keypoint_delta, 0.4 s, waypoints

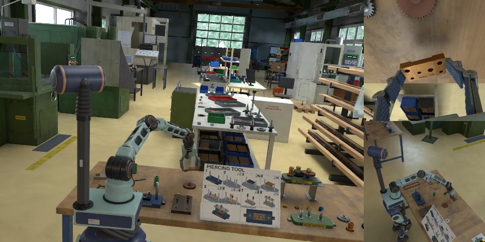R 121 820 2084, 15 92 36, -98 18 -5, 93. Base. Camera 906, 2 23 97, 100 -8 0

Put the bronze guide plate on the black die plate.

R423464474459513515523513402 B500500500
